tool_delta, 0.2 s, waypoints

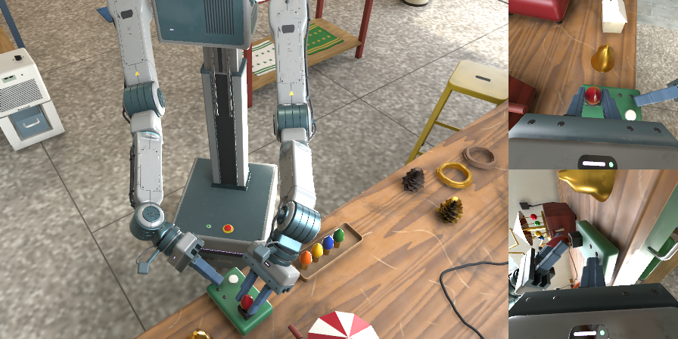R -88 854 480, 77 42 -48, -36 91 22, 0. L -16 818 407, -49 76 -43, -66 0 75, 29. Camera 1782, 0 72 70, 100 0 0

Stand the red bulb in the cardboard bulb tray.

R500504503499500500501 L513499486500500500496
